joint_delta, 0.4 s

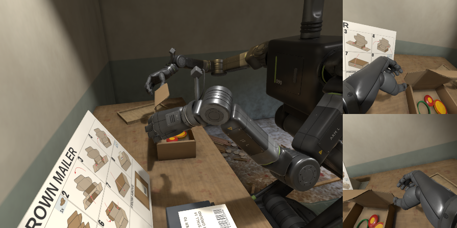R joints 50 63 -35 100 79 -46 58, 576 -271 991, 21 76 -62, 96 -27 0, 31, tips 15 24 124, 21 70 125, 4 70 125, -12 71 122, -27 73 109. L joints 45 13 -2 98 48 -83 40, 591 122 991, 6 -78 -62, -100 -7 0, 31, tips 15 -24 125, 21 -70 126, 5 -70 125, -12 -70 122, -27 -72 109. Torso joints 248. Base. Camera 646 714 1277, -13 -91 -39, -98 17 -6

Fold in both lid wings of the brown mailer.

R499501501502500501501500t500500500i500501500m500501500r500501500 L530511466449507536508501t500500500m500501500r500500500l500500500
